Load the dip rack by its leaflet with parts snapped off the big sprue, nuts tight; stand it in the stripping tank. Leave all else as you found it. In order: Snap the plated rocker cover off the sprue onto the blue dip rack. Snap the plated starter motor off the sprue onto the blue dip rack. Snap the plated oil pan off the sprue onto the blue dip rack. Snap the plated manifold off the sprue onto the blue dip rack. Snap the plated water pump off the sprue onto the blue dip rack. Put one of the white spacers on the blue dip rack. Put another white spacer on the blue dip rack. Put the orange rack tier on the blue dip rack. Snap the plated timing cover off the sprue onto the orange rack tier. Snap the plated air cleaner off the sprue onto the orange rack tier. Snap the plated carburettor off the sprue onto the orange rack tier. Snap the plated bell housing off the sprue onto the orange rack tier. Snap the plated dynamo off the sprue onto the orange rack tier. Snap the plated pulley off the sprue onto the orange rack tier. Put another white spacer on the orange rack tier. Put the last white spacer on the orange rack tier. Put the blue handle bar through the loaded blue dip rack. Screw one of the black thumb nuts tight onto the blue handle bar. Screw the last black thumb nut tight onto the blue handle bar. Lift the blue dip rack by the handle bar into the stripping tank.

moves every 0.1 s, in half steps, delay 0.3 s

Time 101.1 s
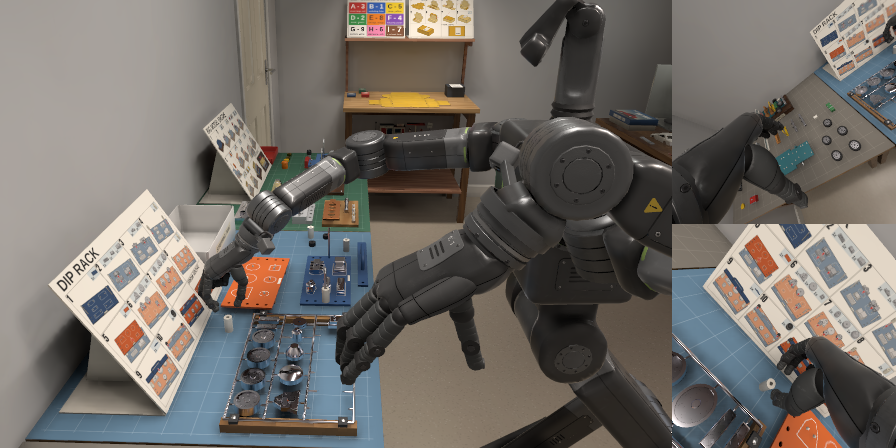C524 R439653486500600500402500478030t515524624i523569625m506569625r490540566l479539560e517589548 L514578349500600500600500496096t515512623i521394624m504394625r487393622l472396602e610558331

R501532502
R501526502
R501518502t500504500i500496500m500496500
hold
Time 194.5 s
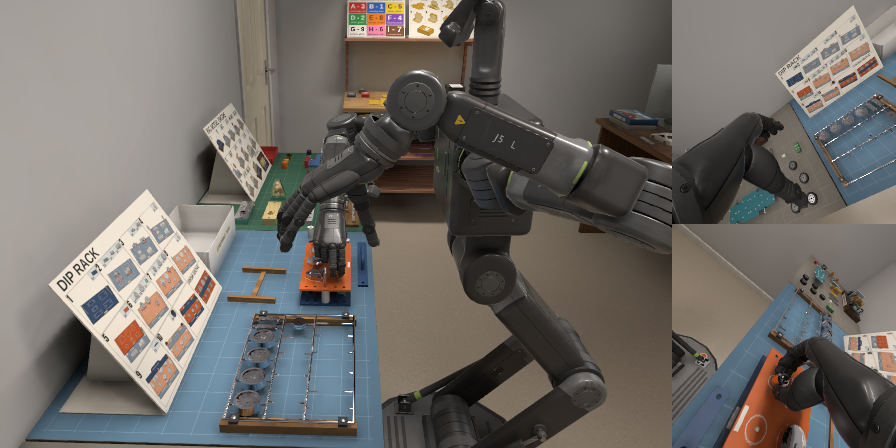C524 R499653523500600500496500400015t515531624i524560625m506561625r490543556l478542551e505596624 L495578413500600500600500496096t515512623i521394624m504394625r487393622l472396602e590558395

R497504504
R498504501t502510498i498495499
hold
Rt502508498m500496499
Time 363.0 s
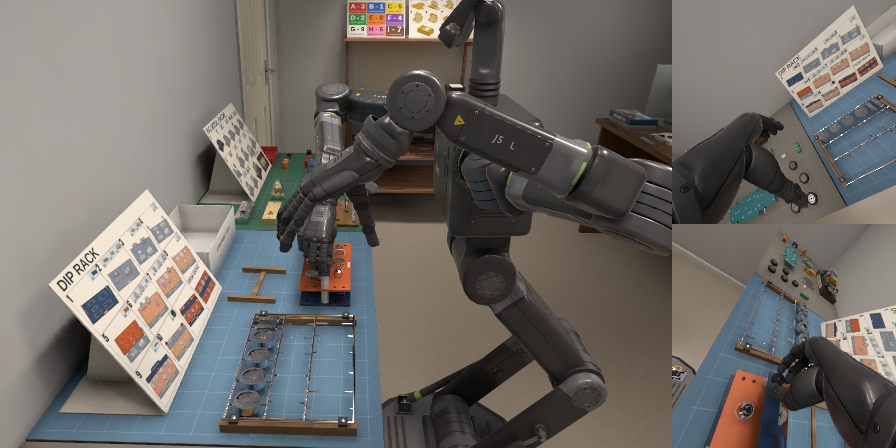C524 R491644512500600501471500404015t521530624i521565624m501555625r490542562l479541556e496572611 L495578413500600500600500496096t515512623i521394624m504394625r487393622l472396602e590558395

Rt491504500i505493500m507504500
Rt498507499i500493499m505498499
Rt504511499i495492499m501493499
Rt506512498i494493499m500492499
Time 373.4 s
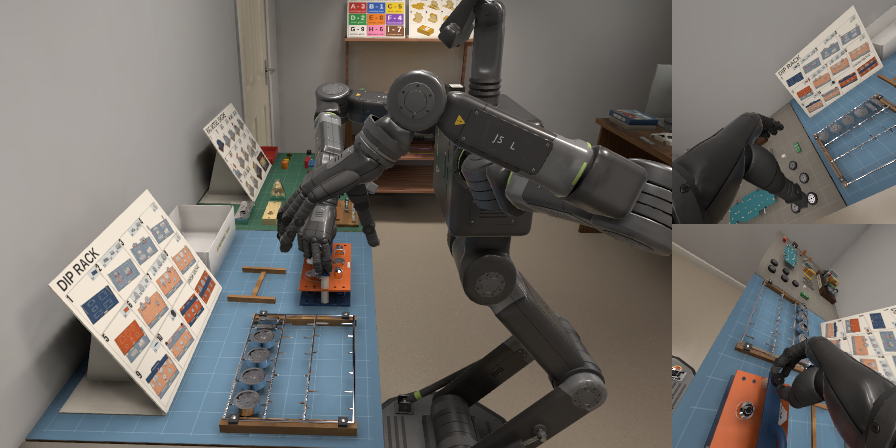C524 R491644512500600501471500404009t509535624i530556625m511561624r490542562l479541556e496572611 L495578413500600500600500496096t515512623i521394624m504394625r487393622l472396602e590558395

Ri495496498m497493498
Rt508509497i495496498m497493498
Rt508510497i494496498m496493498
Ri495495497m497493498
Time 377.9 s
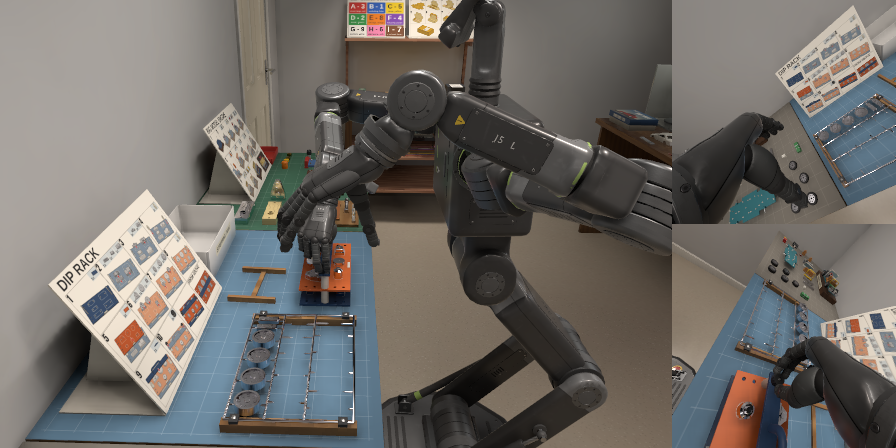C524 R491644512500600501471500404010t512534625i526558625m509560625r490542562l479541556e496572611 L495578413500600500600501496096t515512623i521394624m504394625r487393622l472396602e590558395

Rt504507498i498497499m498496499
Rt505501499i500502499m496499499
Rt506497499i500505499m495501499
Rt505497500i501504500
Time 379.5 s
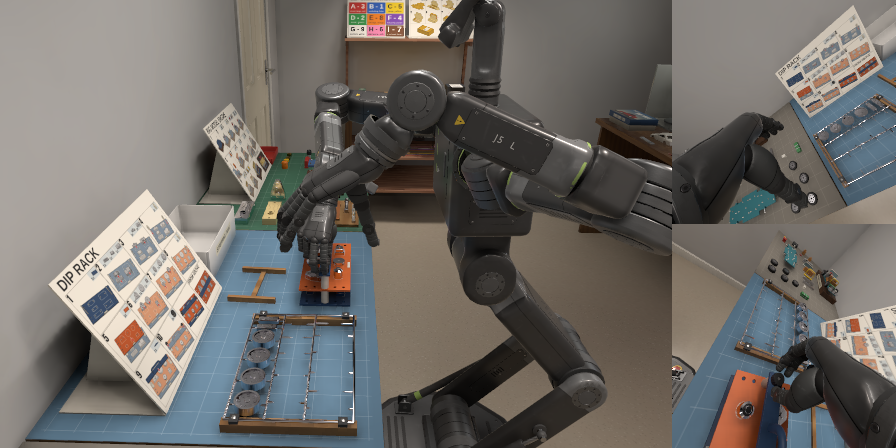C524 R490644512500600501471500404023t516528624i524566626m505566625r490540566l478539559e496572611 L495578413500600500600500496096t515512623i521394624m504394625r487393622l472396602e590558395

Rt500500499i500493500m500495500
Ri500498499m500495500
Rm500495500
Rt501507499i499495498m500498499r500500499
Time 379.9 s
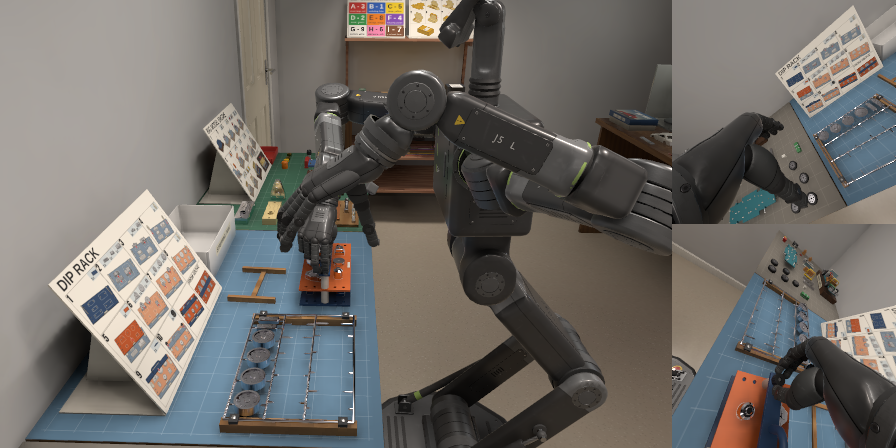C524 R491644512500600501471501404015t515531625i524561626m506561625r490541566l479539560e496572610 L495578413500600500600500496096t515512623i521394624m504394625r487393622l472396602e590558395

Rt502518495i498490497m499495497r500500497l500500498
Rt502523493i498487496m499493495
Rt502521493m499492496r500500497l501500497
Rr500500497l501501497
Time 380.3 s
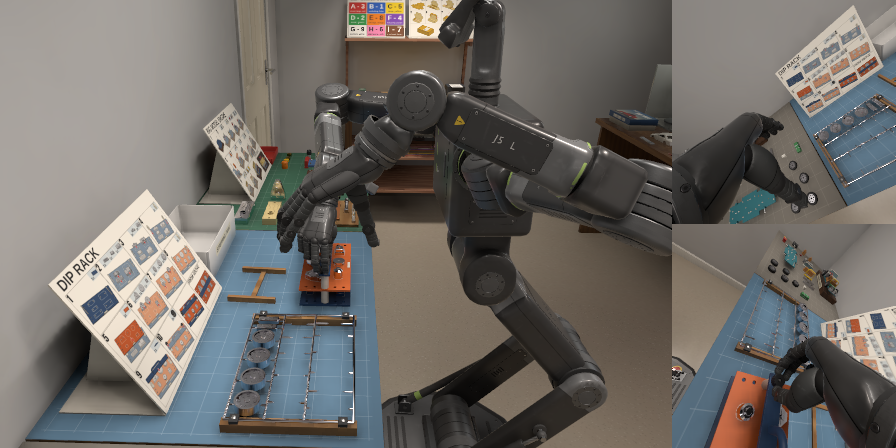C524 R491644511500600501471500404014t515530624i524559625m506558626r490541566l479539560e496572610 L495578413500600500600500496096t515512623i521394624m504394625r487393622l472396602e590558395

Rm500494497
Rr500500497l500500498
Rr500500497l500500498
hold
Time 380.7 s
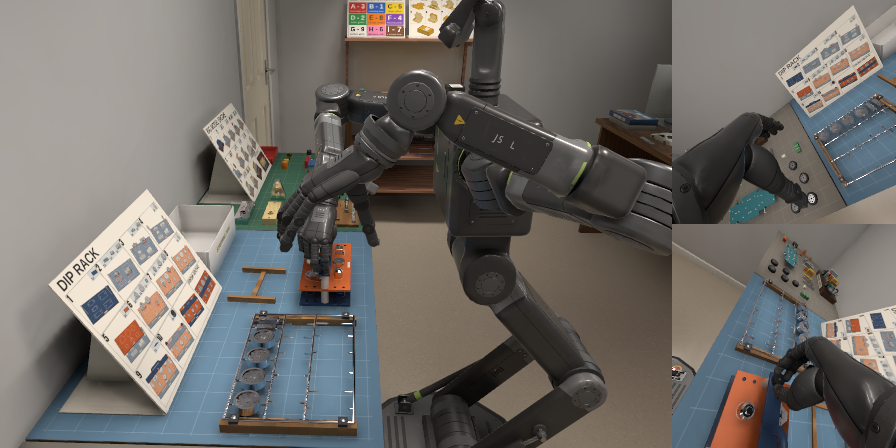C524 R491644512500600501471500404010t514532624i525559626m505556624r490540563l479539557e496572610 L495578413500600500600500496096t515512623i521394624m504394625r487393622l472396602e590558395

Ri497487495m500495498r500501497l500501498
hold
hold
R501498502500512500500r500501498l500501498
R501498502500524500500e498508496
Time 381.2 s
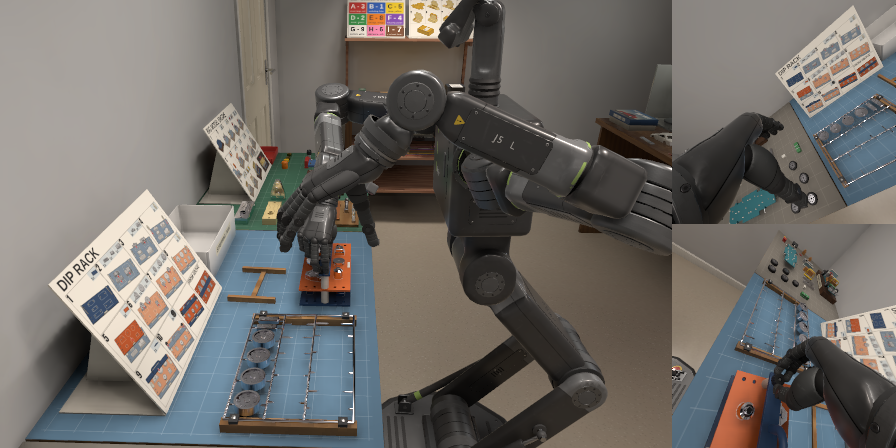C524 R491644512500600501471500404010t514532624i525559626m506556624r490540559l479540554e496572610 L495578413500600500600500496096t515512623i521394624m504394625r487393622l472396602e590558395

R501498502500532500500
R500498500498532501500r500501499
R500498500498532501500t504519493
R500498500500532500500t505520493
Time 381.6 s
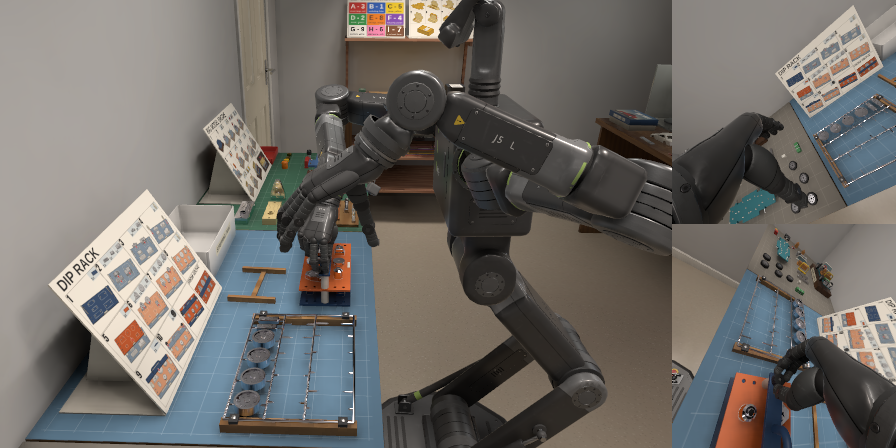C524 R491644512500600501462501408010t514533624i525558626m506557624r490542556l478541551e496573610 L495578413500600500600500496096t515512623i521394624m504394625r487393622l472396602e590558395

R498498501500532500500t506522491i496487495m500493496
R498498501500532500500t506522492m500492496
R498498501500534500500t508525490i496486494m500490495
R499498503500534500500t509526490i497485494m500489495e494508478
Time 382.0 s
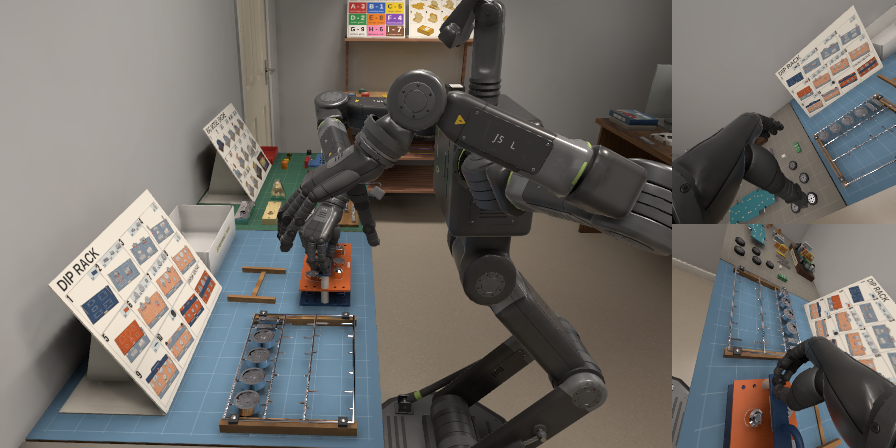C524 R491644512500600500443500418010t512533624i525557625m506557625r490542556l478541551e496577609 L495578413500600500600501496096t515512623i521394624m504394625r487393622l472396602e590558395

R501498502500532500500t510527489i497485494m499488494
R501498502500530500500t511527489
R501498502500524500500
R499498503500518500500
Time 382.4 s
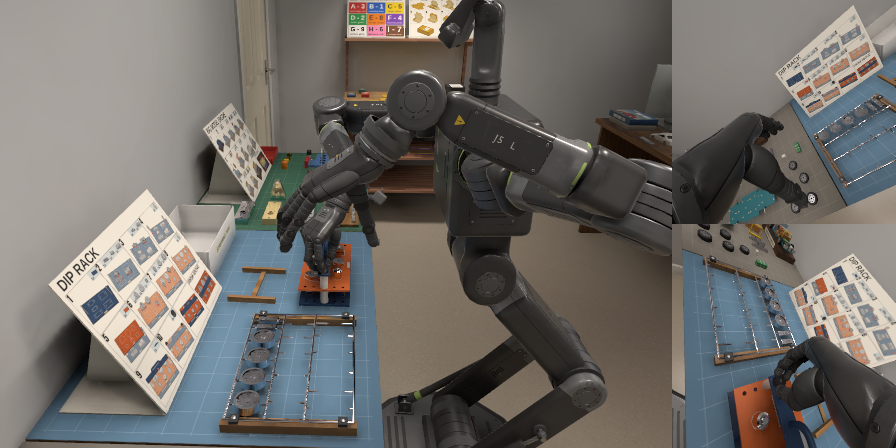C524 R491644511500600500426500432009t510534623i524556625m506558625r490542556l478541551e495580606 L495578413500600500600500496096t515512623i521394624m504394625r487393622l472396602e590558395

R499498503500512500500t513526489
R499498503502512499500
R501498502502512499500
R501498502500498500500t514526489i496485494
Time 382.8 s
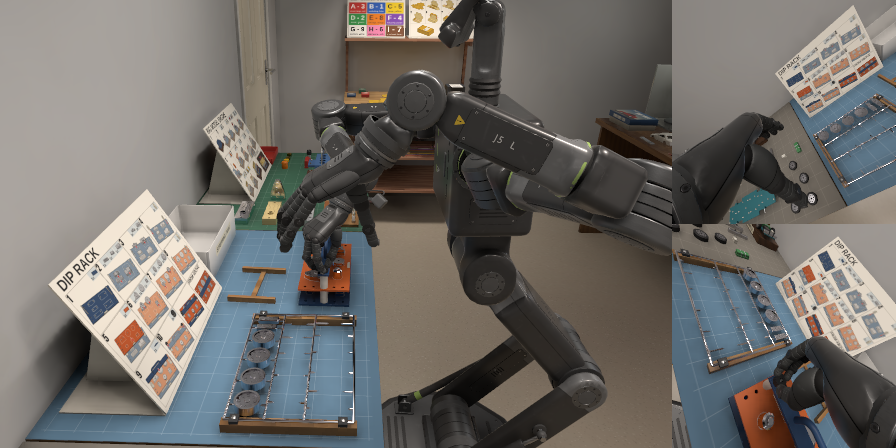C524 R491644511500600500417500444008t510534623i524556625m505558625r490542556l478541551e494582603 L495578413500600500600500496096t515512623i521394624m504394625r487393622l472396602e590558395

hold
hold
hold
Rt515526489
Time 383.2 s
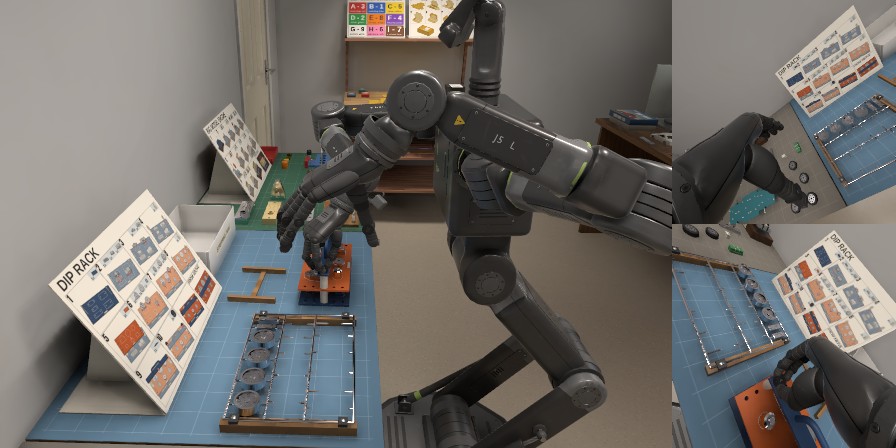C524 R491644512500600500416500446008t510534623i524556625m505558625r490542556l478541551e494583602 L495578413500600500600500496096t515512623i521394624m504394625r487393622l472396602e590558395

Rt511520493i497488495m500490496
Rt504507499i499496499m500497499
Rt499500500i500501500m500501500
Rt499499500i500501500m500501500
R499500503t500499500i500502500m500502500
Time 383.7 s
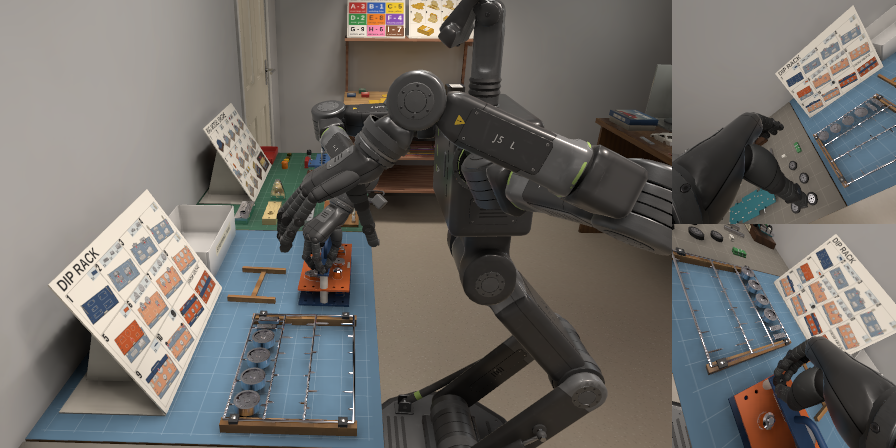C524 R491644512500600500416500445009t512534623i524557626m505558625r490542556l478541551e494583603 L495578413500600500600500496096t515512623i521394624m504394625r487393622l472396602e590558395

Rt501498500i500502500m500502500
Rt502495500i500507500m500506500r500499501l500499501
Rt503492500i500512499m501509500r500497503
Rt503494500m501506500r500498506l501498505
Rt503497500i500505499m501503500l501499504
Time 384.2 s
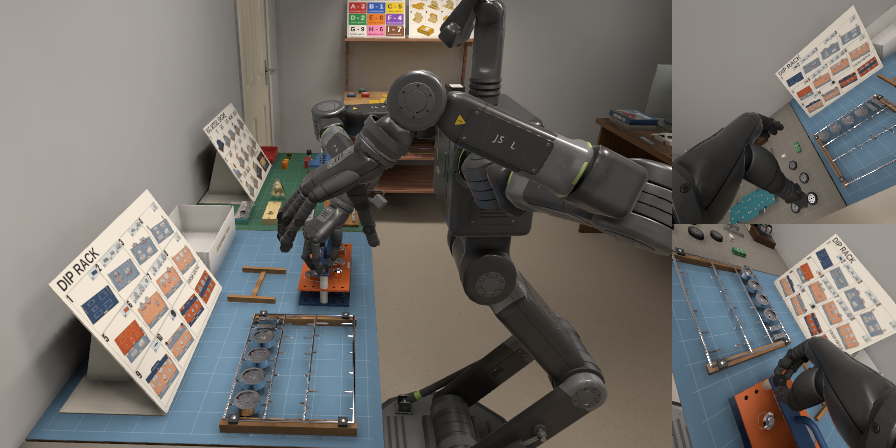C524 R491644511500600500416500445014t510531624i524559626m505561625r490542556l478541551e494583602 L495578413499600500600501496096t515512623i521394624m504394625r487393622l472396602e590558395

Rl501498504
Ri500499500r500500502l500500504
Rr500500502l500500504
Rr500500502
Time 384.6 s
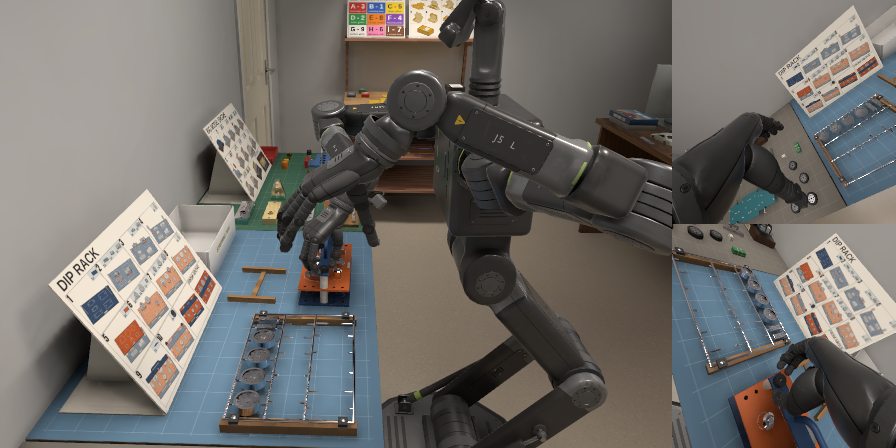C524 R491644512500600500416500445030t513525624i524570625m506569625r490540561l479539555e494583602 L495578413500600500600500496096t515512623i521394624m504394625r487393622l472396602e590558395

Rr500500502
Rr500500502
R501494502r500500502
R501484502
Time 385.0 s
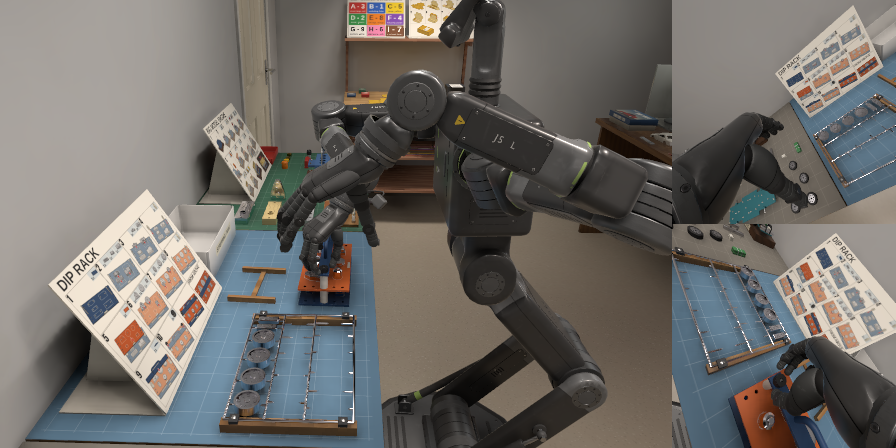C524 R491644512500600500416500445030t514525624i524569625m506569625r490540563l478539559e494583602 L495578413500600500600500496096t515512623i521394624m504394625r487393622l472396602e590558395

R492472506500502500500i500501500
R479462517500508500500t501506499i499498500m500497499r500500499l501500499
R462464532500518500500t501501500i500499500m501499500r499500500l501500500
R443470548500528500500t501504500i499499500m500498500e508476530
R439480558500534500500t501512497i499494499m500494498r500501498l500500498e510482535
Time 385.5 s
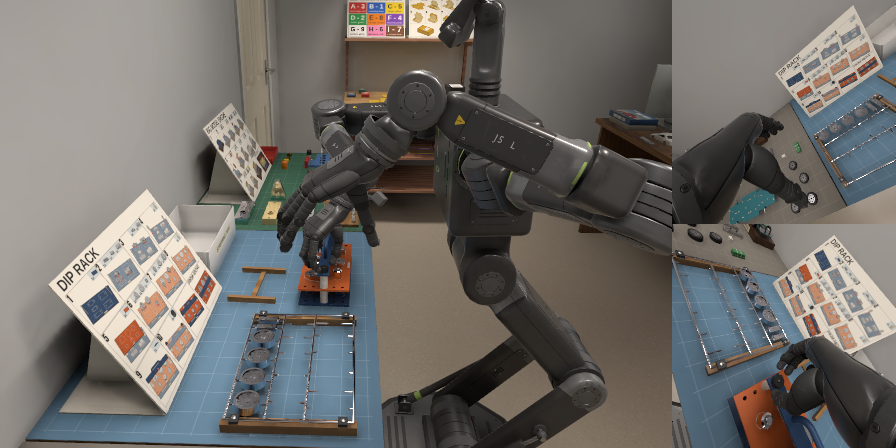C524 R490642512500600500416500446030t514525624i524569625m506569625r490540566l478539560e494581603 L495578413500600500600500496096t515512623i521394624m504394625r487393622l472396602e590558395

R451482564500538500500t500500501i500500501m500499500r501500500l500499500e511486537
R480484563500540500500t500507499i500496500m500496499r500500499l500500499e510492529
R507484561500540500500t499492502i501502501m500504502r500500502l500500501e508490521
R535484559500540500500m500503501
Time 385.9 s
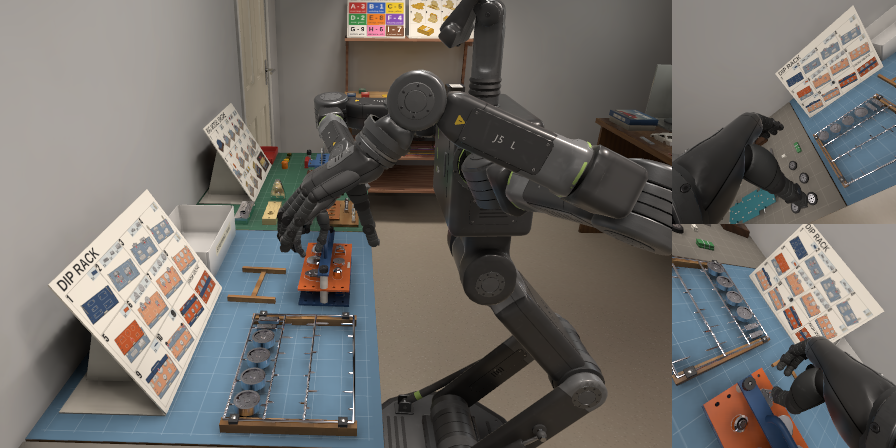C524 R481636519500600500408500460022t515530623i523567625m506566625r490540565l479539559e495577609 L495578413500600500600500496096t515512623i521394624m504394625r487393622l472396602e590558395

R558484554500538500500r500500501
R566486548500534500500
R557490535502524499500
R537494522502514499500
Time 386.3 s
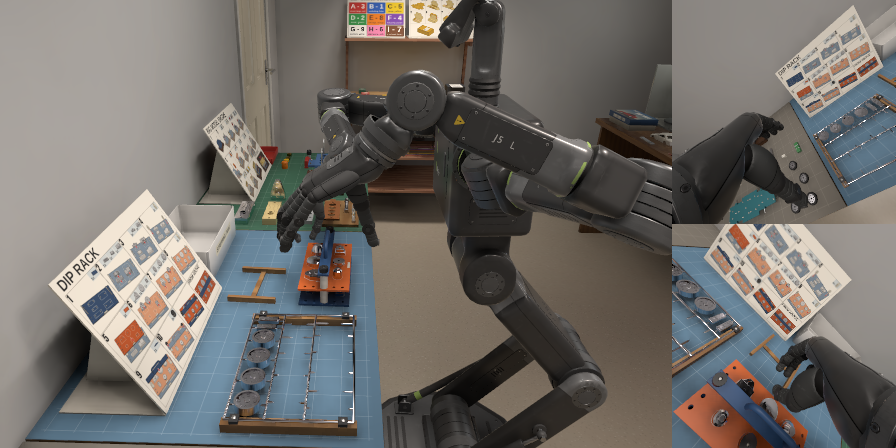C524 R480633530500600499402500482019t515531624i524566625m506565625r490540565l479539559e497575614 L495578413500600500600500496096t515512623i521394624m504394625r487393622l472396602e590558395

R519498511502506499500
hold
hold
hold
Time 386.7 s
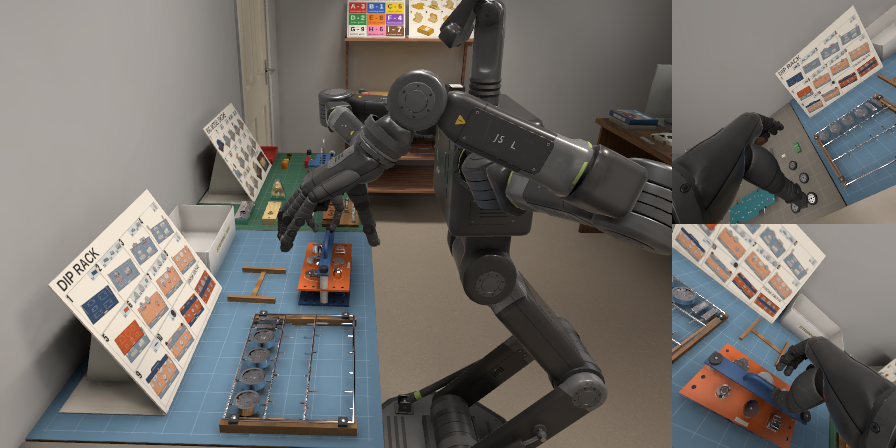C524 R491631538499600499400499503026t515526624i524567626m506567625r490540566l479539559e498576615 L495578413499600500600501496096t515512623i521394624m504394625r487393622l472396602e590558395

R501498502
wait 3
R500512500500504500500
R500524500500506500500
R501532502
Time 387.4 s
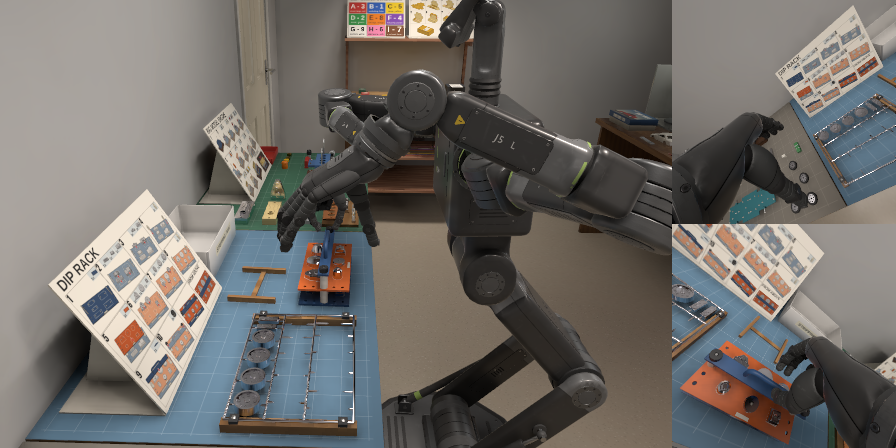C524 R492631539500600500400500504026t515526624i524567626m506567625r490540566l479539559e497576614 L495578413500600500600501496096t515512623i521394624m504394625r487393622l472396602e590558395

R500528504
R499524503
R499520503t500503500i500496500m500497500
R499514503t500506500i500494500m500495500
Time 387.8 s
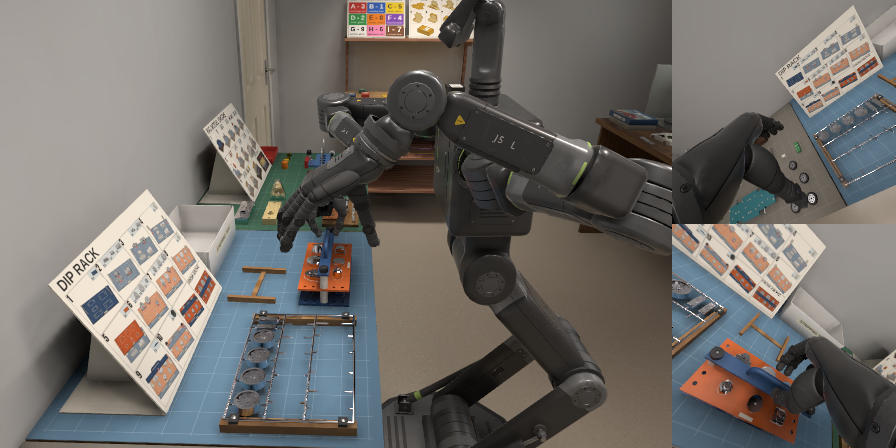C524 R492635538500600500400500507026t515526624i524567626m506567625r490540566l479539559e497578613 L495578413500600500600500496096t515512623i521394624m504394625r487393622l472396602e590558395

Ri500494500m500495500e499498498
Rt500505500i500494500m500495500
Rt500504500i500494500m500495500
Rt500504500i500494500m500495500
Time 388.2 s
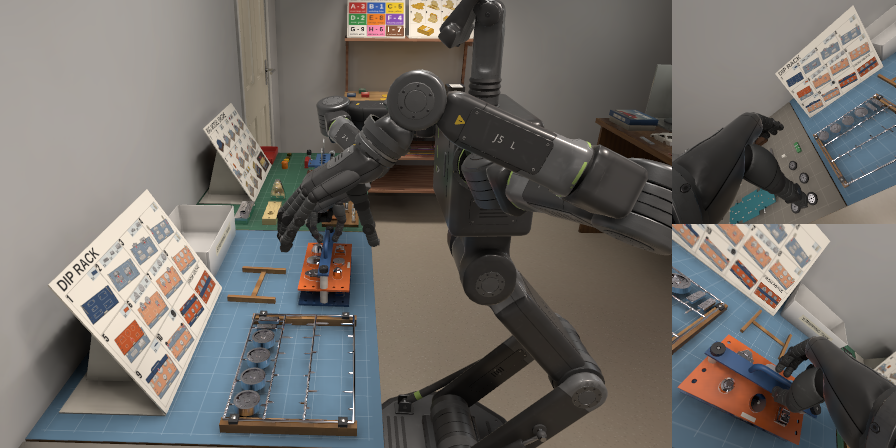C524 R492639539500600500400500507019t515530624i524563626m506564625r490540566l479539559e497581613 L495578413500600500600501496096t515512623i521394624m504394625r487393622l472396602e590558395

R498500501t500504500i500493500m500495500
Rt500505500i499499499m500495500
R501500502t500501500i499496499m500499500
Rt501508497i498494498m500497498r500500499
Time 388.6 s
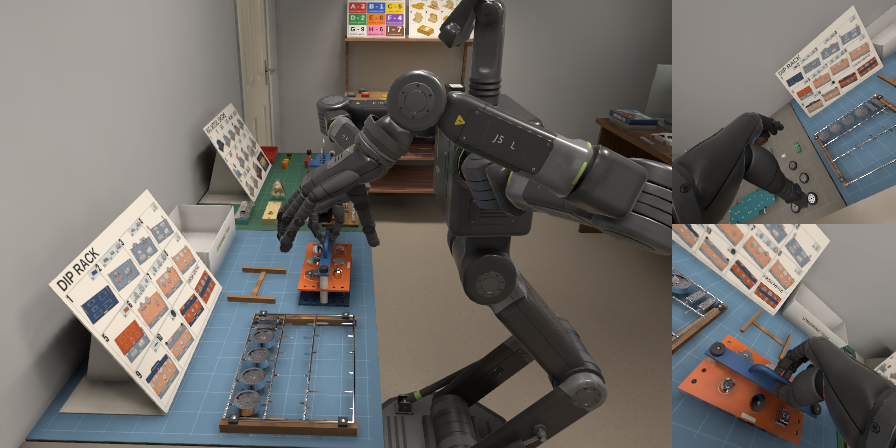C524 R492639539500600500400500507008t515535624i524557626m506558626r490540566l479539559e497580613 L495578413500600500600500496096t515512623i521394624m504394625r487393622l472396602e590558395

Rt502514495i498490497m500494496r500500497l501500497
Rt502518493i498488495m499491495
R501496502r500500497
R501492502t502518493m499491496r500500497l501500498
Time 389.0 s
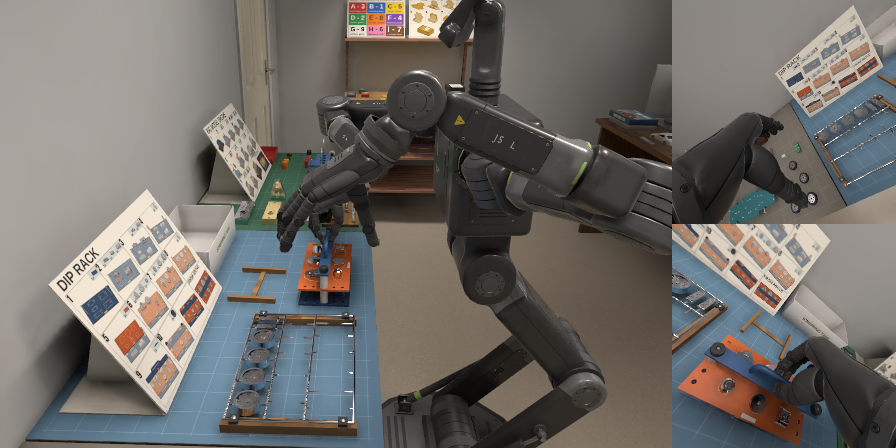C524 R492639539500600500400500507005t515537624i524556626m506557626r490540566l479539559e497581613 L495578413500600500600500496096t515512623i521394624m504394625r487393622l472396602e590558395

R501484502l501500498
R498474501r500500497l500500498
R489462505r500500497l500500498
R474446510
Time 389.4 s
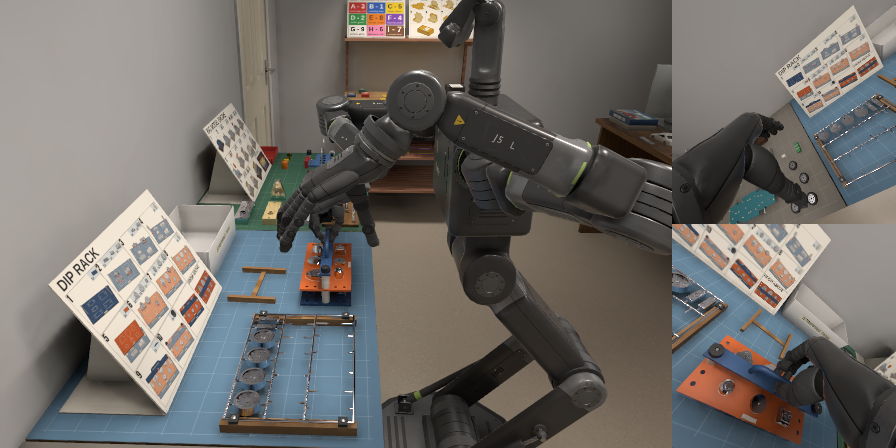C524 R492639539500600500400500507003t515537624i525554625m506556625r490540562l479539556e497581613 L495578413500600500600500496096t515512623i521394624m504394625r487393622l472396602e590558395

R451442519i497490497r500501497l500501498
R433450526e518464538
R424462530e519470540
R418464533e519476535
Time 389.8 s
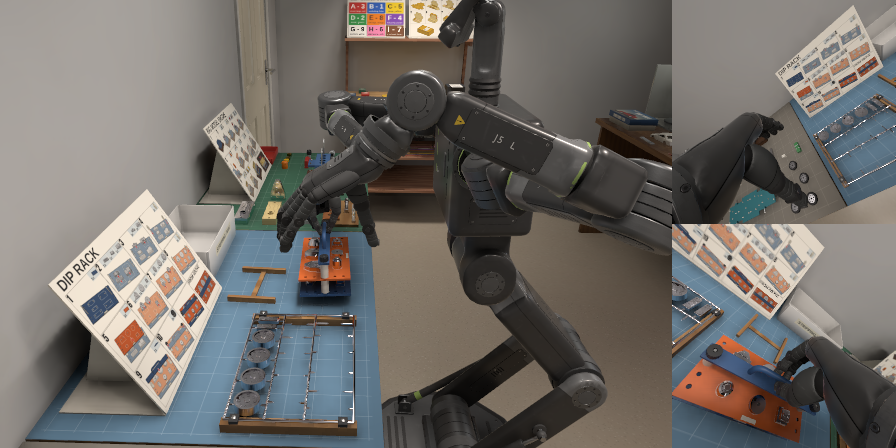C524 R489632540500600500400500507003t514537624i525554625m506556625r490540559l479539553e498577615 L495578413500600500600500496096t515512623i521394624m504394625r487393622l472396602e590558395

R419464530i497490496r499501499l500501499e517482530
R417462531e515480522
R420464532e512486521
R418464533t503518493r500502499l500501499e510488515
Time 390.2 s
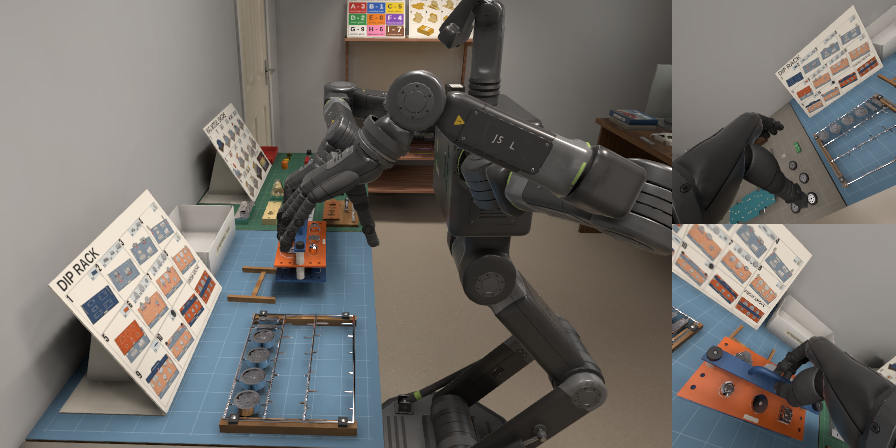C524 R474625545500600500400500507003t514537624i525554626m506556625r490541557l479540552e501572622 L495578413500600500600500496096t515512623i521394624m504394625r487393622l472396602e590558395

R420464532e506486508
R417462531e504482503
R419466530500498500500e499490498
R419464530e497492495 Le500500500
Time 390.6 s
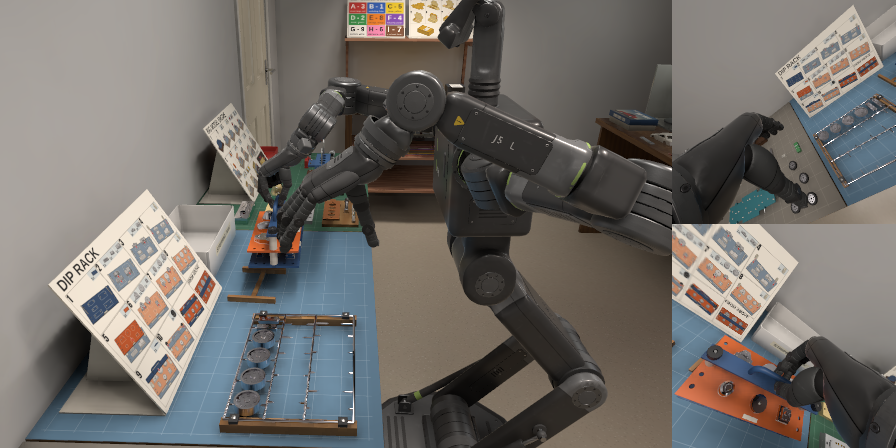C524 R458619550500600500400500507003t514537624i524554626m506556625r490542556l478542551e504569626 L495578413500600500600500496096t515512623i521394624m504394625r487393622l472396602e590558395

R420464532e496492491
R420462532e493488486
R426470531e493492486
R433470526e491492482
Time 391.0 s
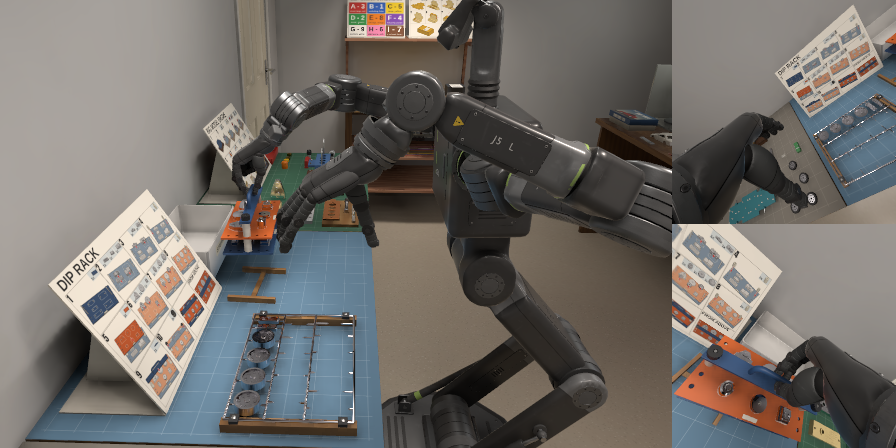C524 R442613556501600500400501506003t514537624i524554626m506556625r490543556l478542550e504567626 L495578413500600500600500496096t515512623i521394624m504394625r487393622l472396602e589559395

R438476523e490496480
R436490524e490502478
R432500529e488506475
R424508532e484510468
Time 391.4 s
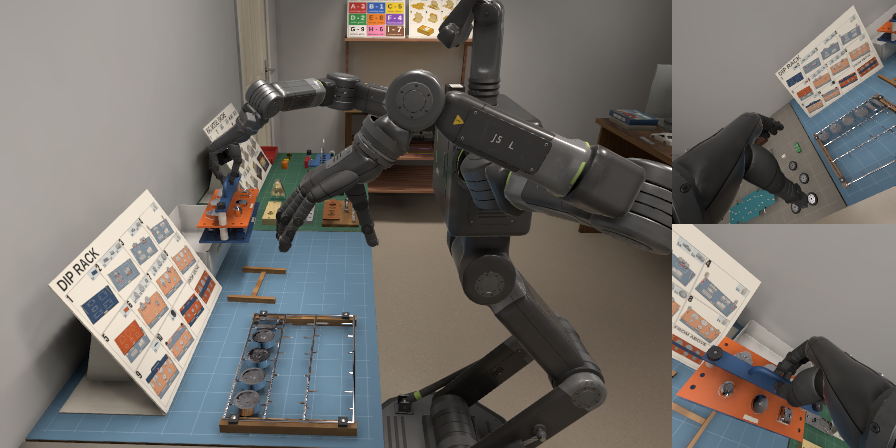C524 R428608561501600500400501506003t514537624i524554626m506556625r490543556l478542550e502566623 L495578413500600500600500496096t515512623i521394624m504394625r487393622l472396602e590558395

R420510532e478510455
R417510531
R427506529499498503500
R442504523
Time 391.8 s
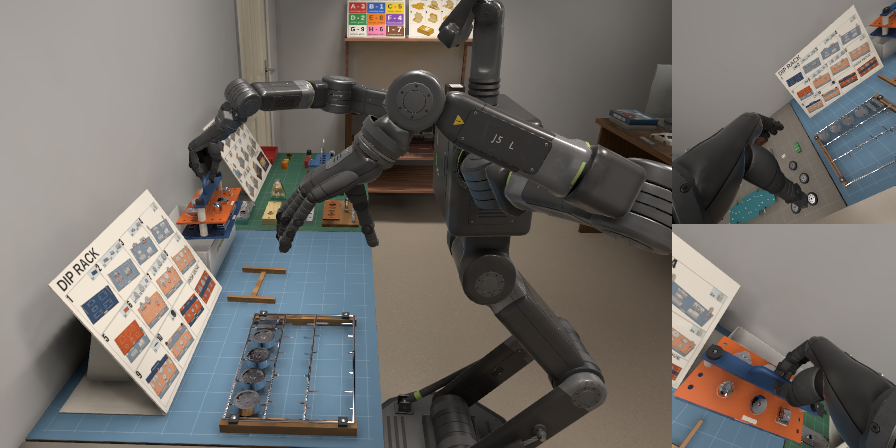C524 R414609566501600500400501506003t514537624i524554626m506556625r490543556l478542550e499567617 L495578413500600500600500496096t515512623i521394624m504394625r487393622l472396602e590558395

R464502517
R484496508
R497494504
hold
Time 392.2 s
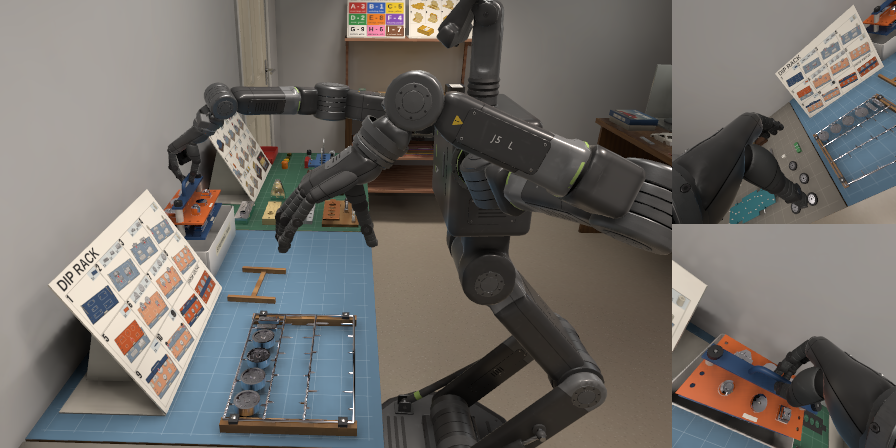C524 R400612571501600500400501505003t514537624i524554626m506556625r490543556l478542550e495569607 L494578413500600500600500496096t515512623i521394624m504394625r487393622l472396602e590558395

hold
hold
hold
hold
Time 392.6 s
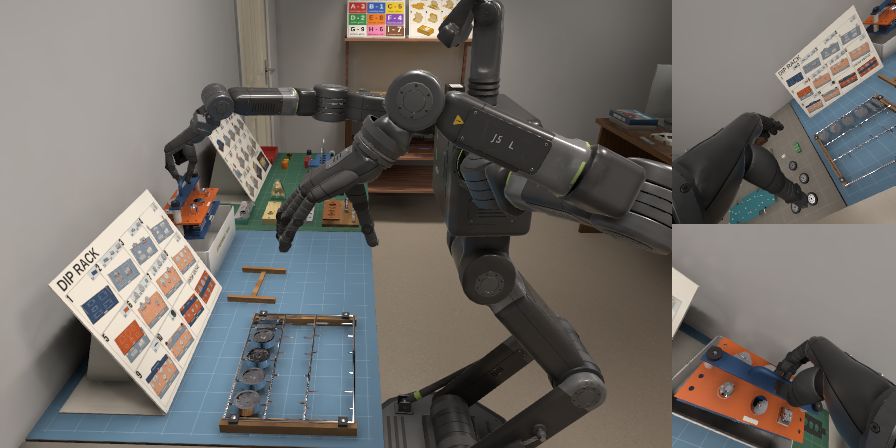C524 R399612571500600500400500505003t514537624i524554626m506556625r490543556l478542550e494570604 L495578413500600500600500496096t515512623i521394624m504394625r487393622l472396602e590558395

R505492502
hold
hold
hold
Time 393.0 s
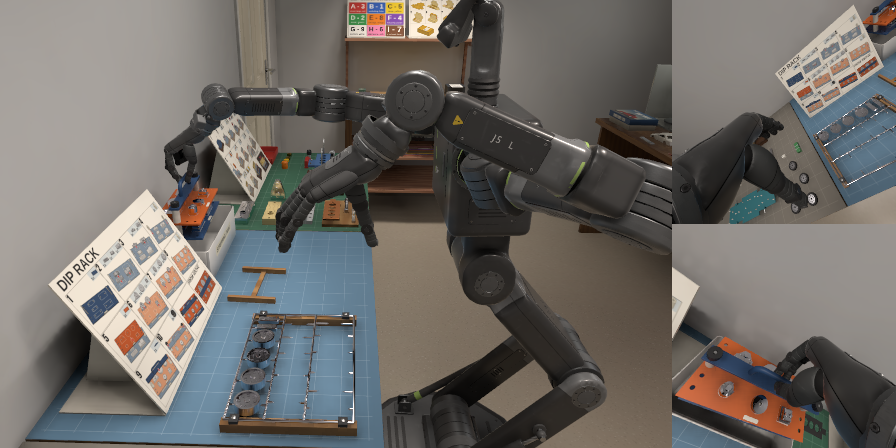C524 R398612571500600500400500505003t514537624i524554626m506556625r490543556l478542550e494570604 L494578413500600500600500496096t515512623i521394624m504394625r487393622l472396602e590558395

hold
hold
hold
hold
